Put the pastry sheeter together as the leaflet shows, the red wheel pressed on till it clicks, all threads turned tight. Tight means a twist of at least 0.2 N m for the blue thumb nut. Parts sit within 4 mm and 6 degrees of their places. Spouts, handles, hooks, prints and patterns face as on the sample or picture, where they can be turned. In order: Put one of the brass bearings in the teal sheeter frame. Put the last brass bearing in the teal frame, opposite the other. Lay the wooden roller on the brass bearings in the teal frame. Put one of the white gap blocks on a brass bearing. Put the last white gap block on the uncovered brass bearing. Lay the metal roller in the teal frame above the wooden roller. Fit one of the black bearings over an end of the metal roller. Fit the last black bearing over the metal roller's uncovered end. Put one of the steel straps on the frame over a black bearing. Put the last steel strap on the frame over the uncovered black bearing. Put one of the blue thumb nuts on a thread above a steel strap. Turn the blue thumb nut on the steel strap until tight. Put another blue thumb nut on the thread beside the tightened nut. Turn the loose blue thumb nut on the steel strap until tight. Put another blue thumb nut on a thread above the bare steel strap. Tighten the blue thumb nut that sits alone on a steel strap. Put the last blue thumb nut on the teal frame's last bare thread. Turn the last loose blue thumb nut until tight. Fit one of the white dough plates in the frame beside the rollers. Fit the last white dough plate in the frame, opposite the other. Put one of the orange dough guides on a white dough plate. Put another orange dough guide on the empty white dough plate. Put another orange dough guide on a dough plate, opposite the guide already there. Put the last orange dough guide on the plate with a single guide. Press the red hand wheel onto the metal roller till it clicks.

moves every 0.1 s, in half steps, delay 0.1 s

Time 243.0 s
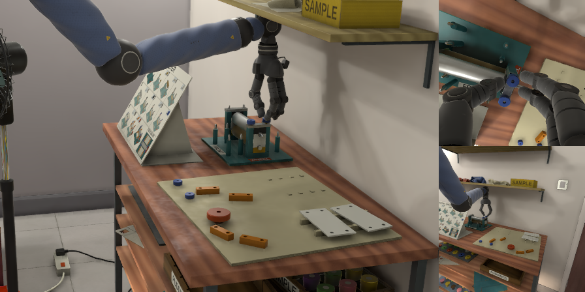C518 R542639773503600496566495425025t500476676i515523678m485523677e438589699

R496496496502392500500
R496496496502392500500
R496496496500392500500
R498496496500390500500
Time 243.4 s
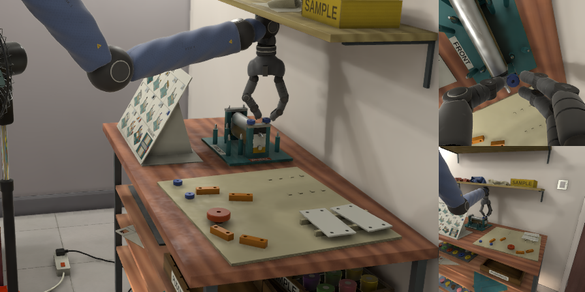C518 R542639773505600500600495497025t500476676i515523678m485523677e432593698

R498496496500392500500
R498496498502392500500
R498496496500390500500
R500496496500390500500
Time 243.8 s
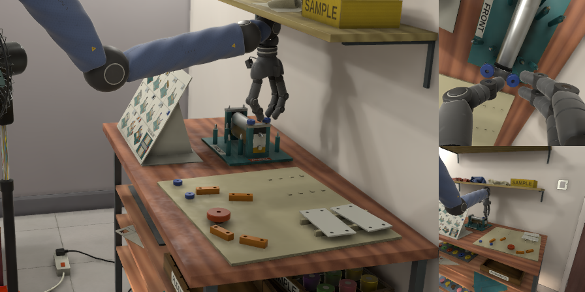C518 R542640772504600504571494570025t500476676i515523678m485523677e430594700

R500498496500396502500
R500502498500422502500
R498508500500452500500
R496506500500476500500
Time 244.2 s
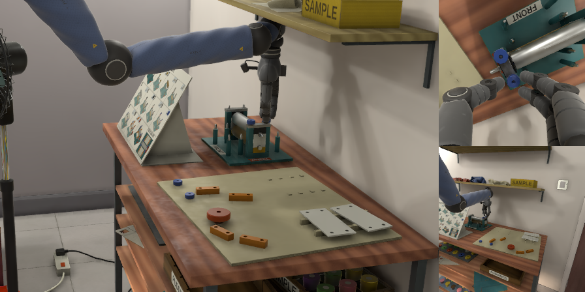C518 R542641772500600506512494599025t500476676i515523678m485523677e431591705

hold
hold
R498496498t500504500i500497500m500497500
Ri500496500
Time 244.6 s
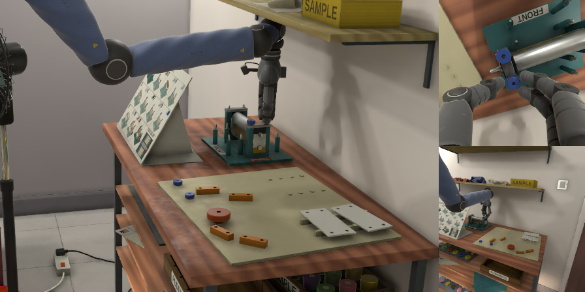C518 R542641772500600506505494600024t500476676i515523678m485523677e432590705

Rt500504500i500496500m500496500
Rt500503500i500496500m500496500
Ri500499500m500499500
Rt500509497i500493498m500494498
Rt500516493i500488495m500489496
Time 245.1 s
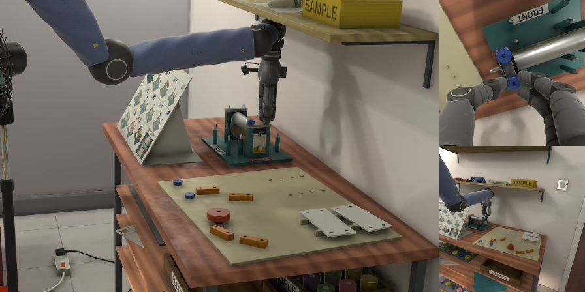C518 R542641772500600506506494600017t500480677i515519678m485520678e432590705

hold
R496496500500508500500t500514494i500488495m500489496
R496494502500544500500t500513495i500489496m500490497
R494494501500582498500t500512495
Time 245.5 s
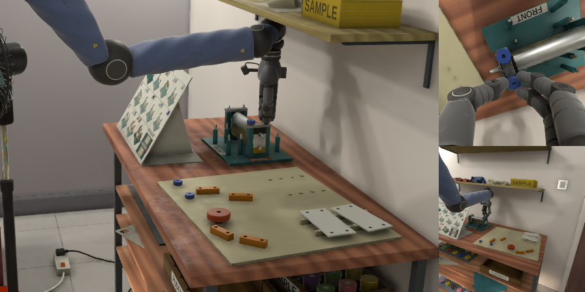C518 R542642772500600506512495599012t500483675i515518677m485517677e432591705

R494496501500602498500i500490497m500492497
R496496502500606500500t500512495i500491497
R496496504500606500500t500511496m500493498
R496496504500604498500i500492497m500494498
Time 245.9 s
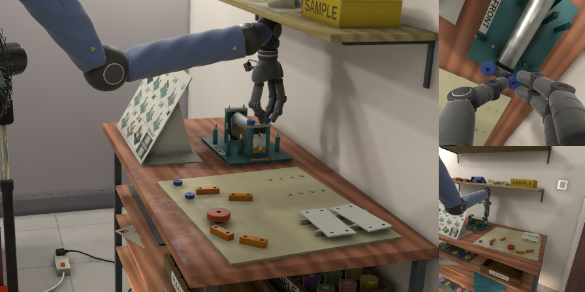C518 R542642772503600504576495565012t500482676i515517677m485517677e430594701

R498496504500604498500t500510496
R498496504500604500500i500493498
R498496502500604500500t500509496m500495498
R500496502498606498500i500494498
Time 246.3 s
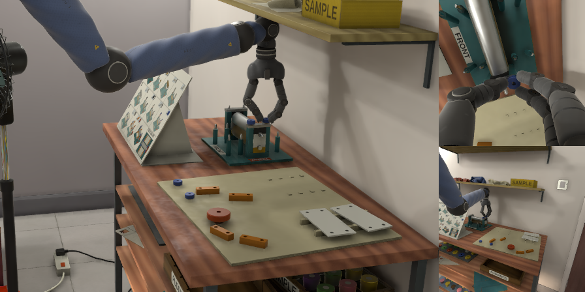C518 R541642773505600500600495493013t500482676i515517677m485517677e431594698

R500496502498606498500t500509497
R502496502500606500500
R502496500500604500500t500510496
R500496500500604500500
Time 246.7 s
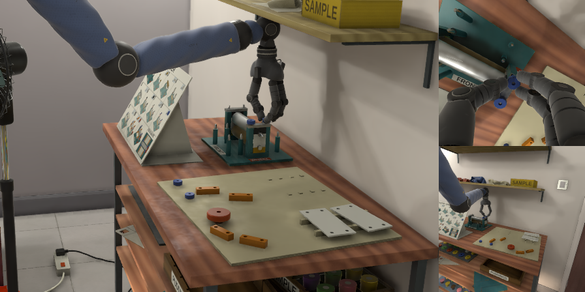C518 R542642773503600496565495424013t500482676i515517677m485517677e436590699

R502496500500606498500e524470523
R502496498498604500500
R500496498498604500500
R500496496500598500500
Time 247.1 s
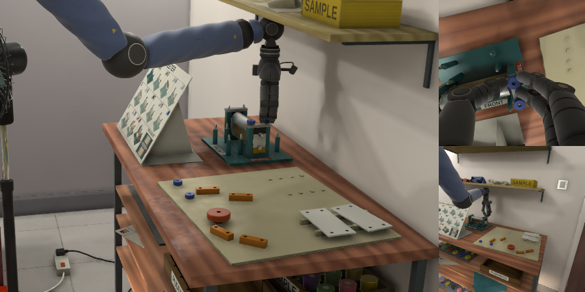C518 R542642773500600495493495400013t500482676i515517677m485517677e441585702

R500496496500562500500
hold
R496496498498502500500
hold
